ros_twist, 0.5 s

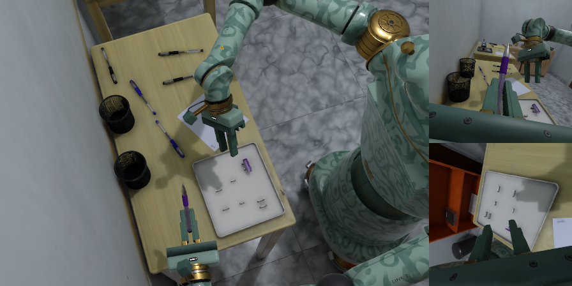R 548 -114 141, -1 58 -81, 52 -69 -50, 29. L 689 43 200, -9 -99 -6, -99 9 -5, 10. Base. Camera 654 273 1160, -7 -37 -92, -97 25 -3

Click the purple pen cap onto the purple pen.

right_twist: {linear: {x: -0.068, y: -0.040, z: -0.079}, angular: {x: 0.02, y: -0.89, z: 1.36}}
right_gripper: {position: 0.032}
left_twist: {linear: {x: 0.000, y: 0.000, z: 0.000}, angular: {x: 0.00, y: 0.00, z: 0.00}}
left_gripper: {position: 0.000}
cmd_vel: {linear: {x: 0.000, y: 0.000}, angular: {z: 0.000}}
